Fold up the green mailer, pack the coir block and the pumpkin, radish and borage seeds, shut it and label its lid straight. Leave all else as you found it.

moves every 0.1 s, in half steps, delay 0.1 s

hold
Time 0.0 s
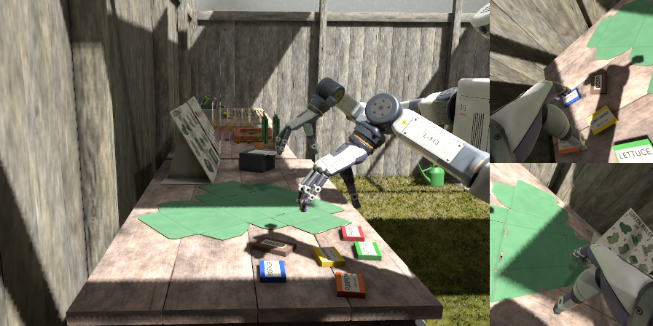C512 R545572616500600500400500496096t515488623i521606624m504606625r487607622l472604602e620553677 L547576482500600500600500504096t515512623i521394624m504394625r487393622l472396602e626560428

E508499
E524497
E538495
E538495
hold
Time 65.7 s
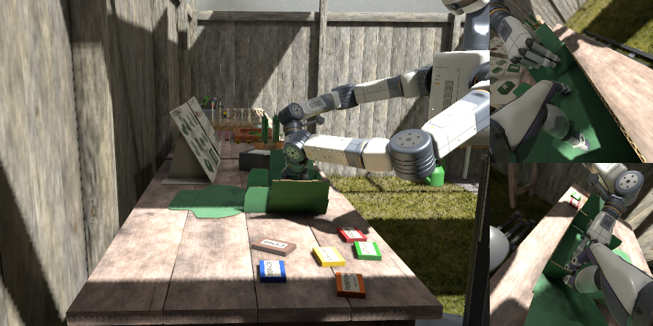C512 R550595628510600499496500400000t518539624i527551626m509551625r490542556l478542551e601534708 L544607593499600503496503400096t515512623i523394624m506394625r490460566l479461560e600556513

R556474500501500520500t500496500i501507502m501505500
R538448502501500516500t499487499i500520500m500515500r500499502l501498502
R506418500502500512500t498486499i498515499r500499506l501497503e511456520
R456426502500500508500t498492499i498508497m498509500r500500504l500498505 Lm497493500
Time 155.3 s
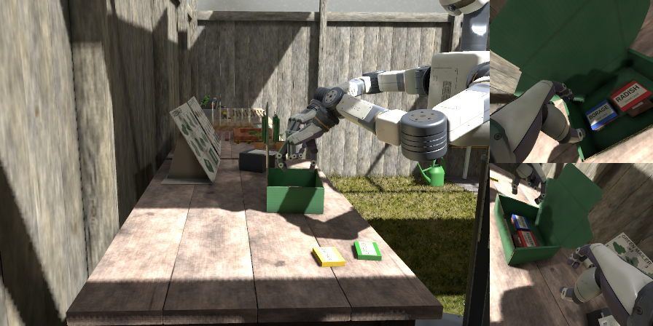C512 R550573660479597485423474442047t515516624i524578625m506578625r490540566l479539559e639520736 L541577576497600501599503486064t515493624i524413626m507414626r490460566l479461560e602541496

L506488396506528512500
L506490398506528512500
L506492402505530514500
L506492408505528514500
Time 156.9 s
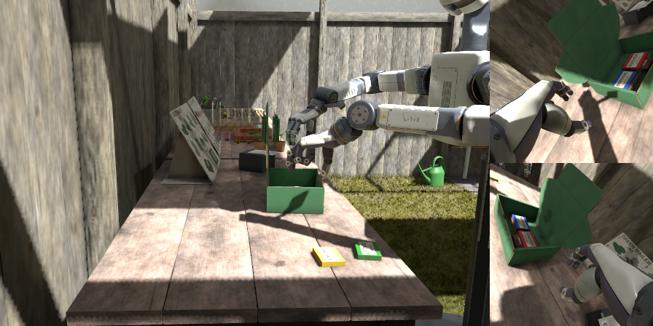C512 R551573660479597485423474442047t515516624i524578625m506578625r490540566l479539559e639520736 L543572537478597515580526446064t533484625i525402624m506408626r490461570l479461561e636532465

Lt499429454i501472480m498453476r493402516l479423523
Lt484452467i501487488r496423484l482429499
Lt485478485i500493493m500490491l495456481
Lt493494496i500497496r500489489l501489492
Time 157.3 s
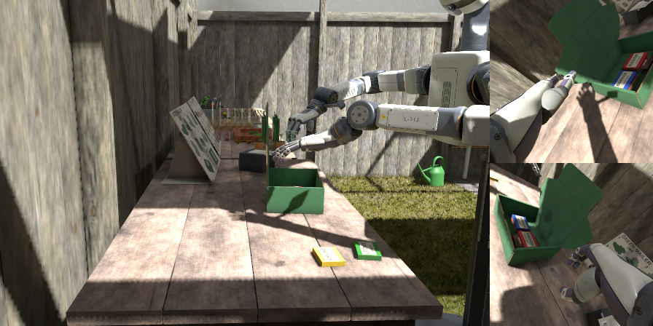C512 R550573660479597485423474442047t515516624i524578625m506578625r490540566l479539559e639520736 L543572537478597515580526446030t560399575i527359600m504349604r482361604l459387594e636532465

Lt497499500m500499499l501494494
Rt515505501i501511500m500505501r500500502
Rt541528493i501528497m500520502r499500516l500499506 Ll500497497
Rt552550477i502551484m499544498r496526548l496507530
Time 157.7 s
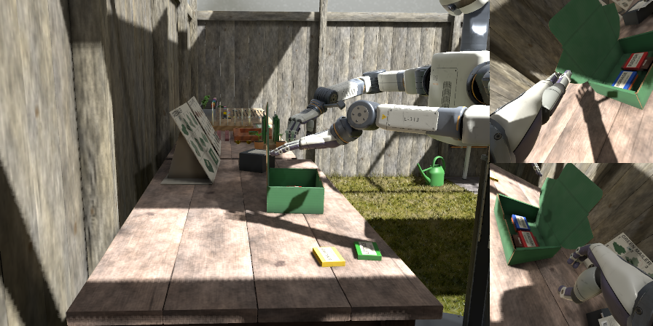C512 R550573660479597485423474442048t518516625i524580625m506579626r490540566l479539559e639520736 L543572537478597515580526446029t556396574i527357597m504347602r482356597l460378586e636532465

Rt537566461i502549477m498559485r493577547l487541544
Rt498566454m498548480r493598517l478575524
Rt484543469i500513489r496575487l484574496
Rt489517487i500506493m500510491r499531483
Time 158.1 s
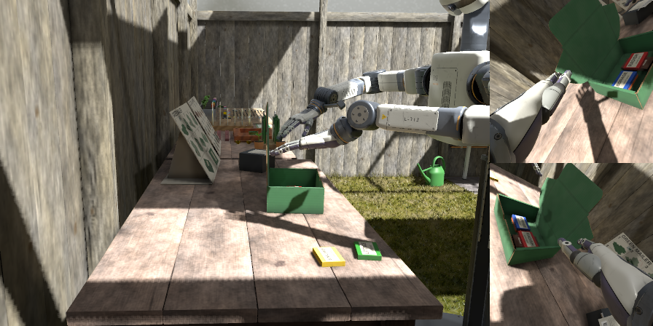C512 R550573660479597485423474442032t566593582i527637604m504643612r483623615l460594604e639520736 L543572537478597515580526446029t556396574i527357597m504347602r482355597l460377585e636532465

Rt494504497i500505494m500508492r500510491l500515488
R500500500498502498500t497501500r500507493l501505495 L498500500502498498500
R494496498490510492500t497501501 L494498502510492490500
R488494496481518485500 L490494506519484483500
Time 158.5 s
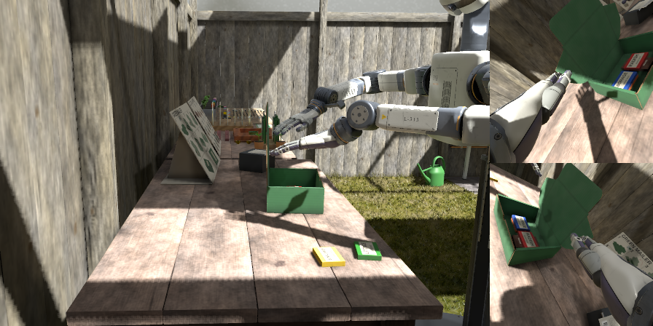C512 R551573660480597484422474443030t556603575i527643597m504653603r483643599l459623586e639520736 L542572537479597515581526447029t556396574i527357597m504347602r482355597l460377585e636532465

R482490493475524481500t500501500 L484490509525478479500
R480488491475524481500l500500499 L479486515527476479500
R478486489475524481500 L477484515527476479500
R478488489475524481500t499501499l500499500 L477486515525478479500e478500511
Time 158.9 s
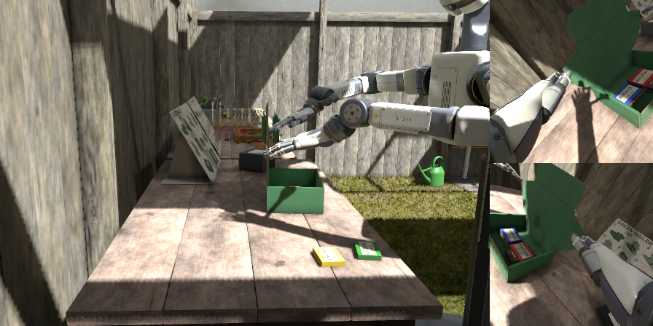C512 R547571658489595470411477461030t556604575i527643597m504653602r483645597l460623585e637520735 L539570540490595530591521464029t556396574i527357597m504347602r482355597l460377585e633533467

R478488487475524481500t501500500l500500501 L479488515525478479500e478498511
R478488487475524481500 L479486515525478479500
R480488489475524481500 L479486515525478479500
R480488489475524481500t499500500l500500499 L479486513525478479500
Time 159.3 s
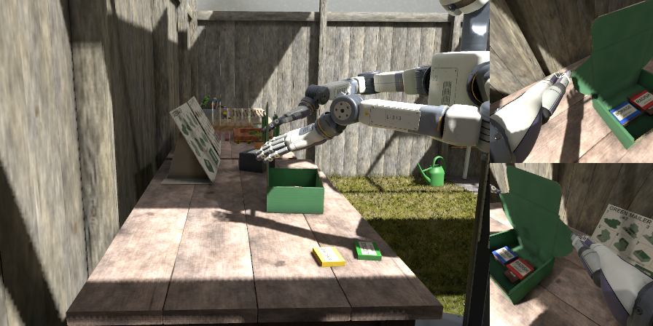C512 R543568654495589455403485480030t556604575i527643597m504653602r483645597l460623585e633521734 L535567543498589545598512482029t556396574i527357597m504347602r482355597l460377585e629533469

R478486489473524481500l500501498 L479488515527478479500
R478488489475524481500 L479488515527478479500
R480488487475524481500l500502498 L479488515525476479500
R480488487475524481500 L479488515525476479500
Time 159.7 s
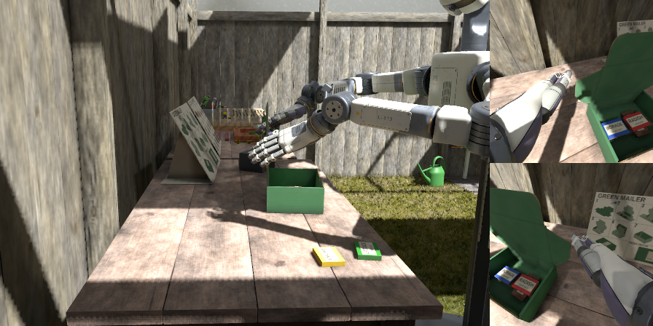C512 R539565651498580440400497499030t555604574i527643597m504653602r483645597l460622587e630522732 L531564547502579561600498499029t556396574i527357597m504347602r482355597l460377585e625534472

R480488489475524483500 L481488515525478479500
R480488487475524483500l500501498e486498493 L481488515525478479500
R480490487475524481500e482496491 L481488515525478479500
R480488487475524481500 L481490517527478479500
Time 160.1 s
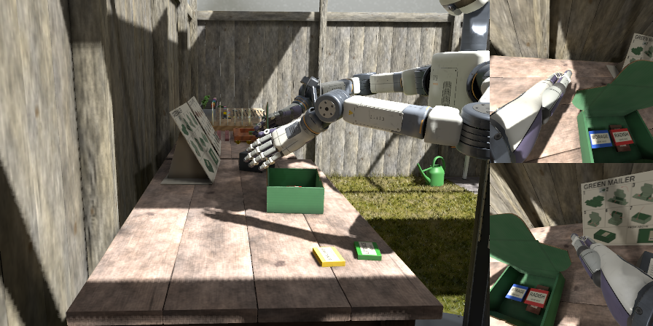C512 R535563648496568427402511515030t555604574i527643597m504653602r483645597l460623585e627522731 L527561551502567574598482513029t556396574i527357597m504347602r482355597l460377585e621535474

R480490487475524481500l499501499 L481492517527478479500
R480490487473524481500 L479492517525476479500
R480494487475524481500 L479494517525476479500
R480494487475524481500l500501498 L479496517525478479500
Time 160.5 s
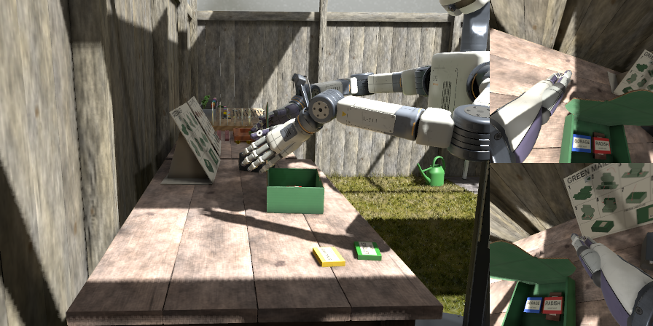C512 R531560645491554417408528528030t555604574i527643597m504653602r483645597l460623585e624522729 L523559555498552585590464523029t556396574i527357597m504347602r482355597l460377585e618536477

R479494485475524481500 L481498519527478479500
R479496485475524481500 L481498517525478479500
R479498485475524481500l500501499 L479500519525478479500e487504514
R479500485475524481500 L479500519525478481500e485502513
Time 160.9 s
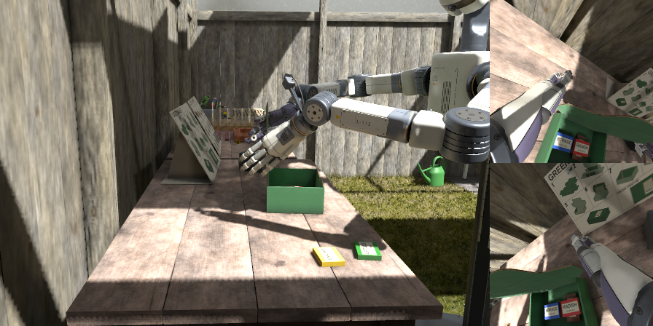C512 R527559643484542411417543535030t555604574i527643597m504653602r483645597l460622587e621524727 L520558558492538592581449528029t556396574i527357597m504347602r482355597l460377585e616538480

R479500485475524481500l500502498 L479502519523480483500
R481502485475524481500l500502498 L479502519517486487500
R479502485481520485500 L477500521508492492500
R479502485486512489500 L477500521
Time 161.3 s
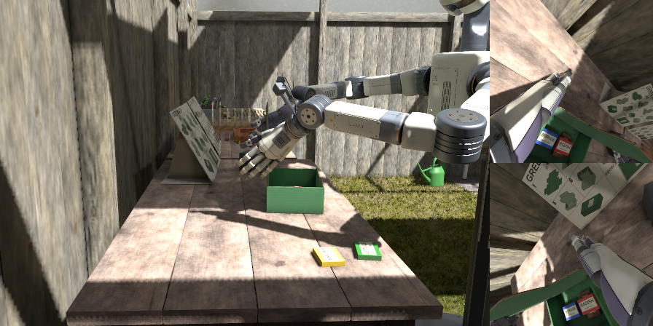C512 R522558639472527408433563539030t555604574i527643597m504653602r483645597l460624584e618526725 L514557563483524595569434529029t556396574i527357597m504347602r482355597l460377585e613539483

R477500483 L479500519
R477500483l500499501 L481502515
R479500485 L486500511
R480498487 L490500510
